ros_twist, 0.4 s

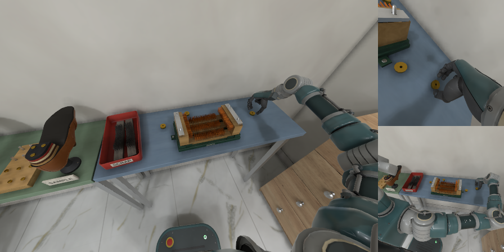R 620 -428 838, 0 0 -100, 91 41 0, 34, tips 15 22 124, 24 71 125, 6 71 125, -10 40 65, -22 39 59. Base. Camera 131 -14 1299, 66 -7 -75, -11 -99 0

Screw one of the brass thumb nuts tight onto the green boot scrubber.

twist: {linear: {x: 0.001, y: 0.000, z: -0.033}, angular: {x: 0.00, y: 0.00, z: 0.00}}
gripper: {position: 0.036}
thumb: {thumb_x: -0.001, thumb_y: -0.003, thumb_z: 0.000}
index: {index_x: 0.000, index_y: 0.003, index_z: 0.000}
middle: {middle_x: 0.000, middle_y: 0.003, middle_z: 0.000}
ring: {ring_x: 0.000, ring_y: 0.000, ring_z: 0.000}
little: {little_x: 0.000, little_y: 0.000, little_z: 0.000}
cmd_vel: {linear: {x: 0.000, y: 0.000}, angular: {z: 0.000}}
